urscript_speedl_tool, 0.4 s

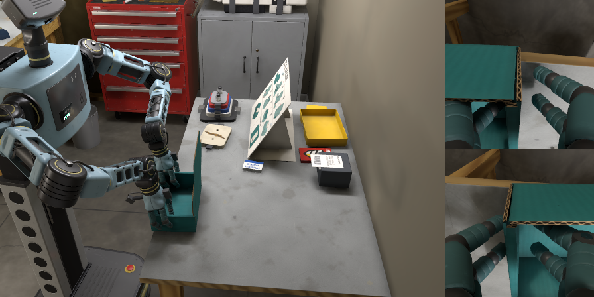R -194 984 995, 24 97 -1, 2 0 100, 26, tips 18 -21 131, 19 21 131, -19 21 131, -19 -21 131. L -191 1001 1214, 23 97 0, 1 0 100, 28, tips 18 22 131, 19 -21 131, -19 -22 131, -19 22 131. Base. Camera 1826, 0 58 82, 100 1 0

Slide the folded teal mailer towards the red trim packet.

speedl(in_tool([0.002, 0.000, 0.000, 0.00, 0.00, 0.00]), a=5) # right
rq_move(197) # right
set_thumb([0.000, 0.000, 0.000]) # right
set_index([0.000, 0.000, 0.000]) # right
set_middle([0.000, 0.000, 0.000]) # right
set_ring([0.000, 0.000, 0.000]) # right
speedl(in_tool([0.000, 0.000, 0.000, 0.00, 0.00, 0.00]), a=5) # left
rq_move(193) # left
set_thumb([0.000, 0.000, 0.000]) # left
set_index([0.000, 0.000, 0.000]) # left
set_middle([0.000, 0.000, 0.000]) # left
set_ring([0.000, 0.000, 0.000]) # left
set_base([0.000, 0.000, 0.000])
